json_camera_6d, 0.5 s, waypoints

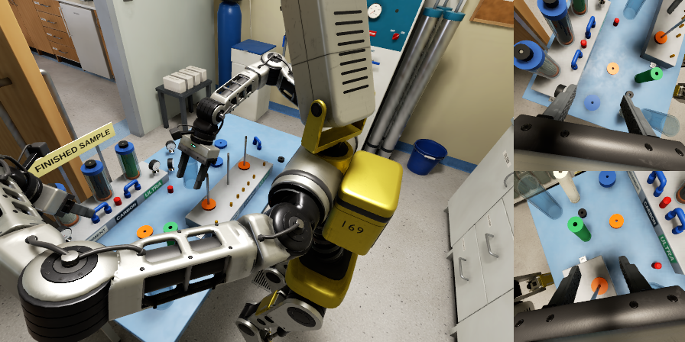R -198 24 768, -36 89 28, -79 -45 42, 62. L -421 84 602, 8 37 93, 95 26 -18, 72. Base. Camera 717, 8 -75 -66
{"right": {"position": [-0.198, 0.024, 0.768], "rotation": [-0.497, 0.077, -0.864, -0.791, -0.449, 0.415], "gripper": 0.062}, "left": {"position": [-0.421, 0.084, 0.602], "rotation": [0.308, -0.892, 0.332, 0.948, 0.259, -0.184], "gripper": 0.072}, "base": [0.000, 0.000, 0.000]}

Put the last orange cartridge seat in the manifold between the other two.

{"right": {"position": [-0.302, 0.079, 0.749], "rotation": [-0.497, 0.077, -0.864, -0.791, -0.450, 0.415], "gripper": 0.062}, "left": {"position": [-0.430, 0.090, 0.595], "rotation": [0.309, -0.890, 0.335, 0.948, 0.260, -0.183], "gripper": 0.072}, "base": [0.000, 0.000, 0.000]}
